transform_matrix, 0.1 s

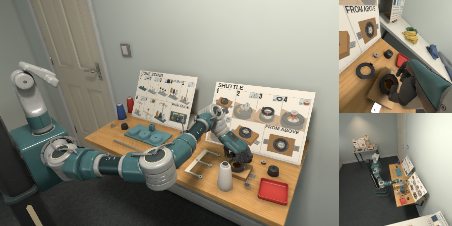R 576 -509 55, 0 -2 -100, 20 -98 2, 15, tips 17 26 106, 17 68 107, 7 44 74, -10 40 66, -21 39 60. Base. Camera -57 -882 664, 57 68 -46, 73 -68 -10
matrix: 0.980 0.200 0.000 0.576 0.200 -0.980 -0.017 -0.509 -0.003 0.017 -1.000 0.055; gripper: 0.015; thumb: 0.017 0.026 0.106; index: 0.017 0.068 0.107; middle: 0.007 0.044 0.074; ring: -0.010 0.040 0.066; little: -0.021 0.039 0.060
base: 0.000 0.000 0.000

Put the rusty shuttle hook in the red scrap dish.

matrix: 0.984 0.180 -0.006 0.574 0.180 -0.984 -0.008 -0.508 -0.007 0.007 -1.000 0.050; ring: -0.010 0.040 0.065; little: -0.021 0.039 0.059
